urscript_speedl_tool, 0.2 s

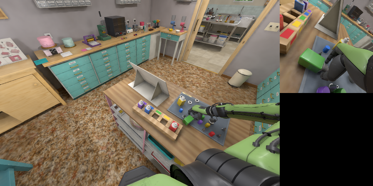R 406 646 372, -3 100 -2, -53 0 85, 20, tips 15 22 124, 15 71 126, 6 44 74, -10 40 66. Base. Head -17 46. Camera 683, 0 72 70, 100 0 0

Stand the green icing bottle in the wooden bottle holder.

speedl(in_tool([0.000, 0.000, 0.000, 0.00, 0.00, 0.00]), a=5)
rq_move(202)
set_thumb([0.000, 0.000, 0.000])
set_index([0.000, 0.000, 0.000])
set_middle([0.000, 0.000, 0.000])
set_ring([0.000, 0.000, 0.000])
set_base([0.000, 0.000, 0.00])
set_head([0.00, 0.00])
